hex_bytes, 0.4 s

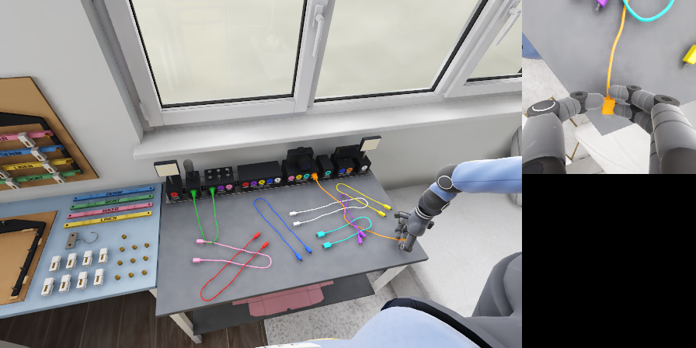R 595 930 482, -3 100 -7, 38 7 92, 9, tips 0 -19 158, 15 7 160, -15 17 160. Base. Head -16 49. Camera 962, 2 75 66, 100 -3 0

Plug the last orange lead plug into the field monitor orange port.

9218A051C7CA7D3365FFF800800800800800800800800800800800800800800
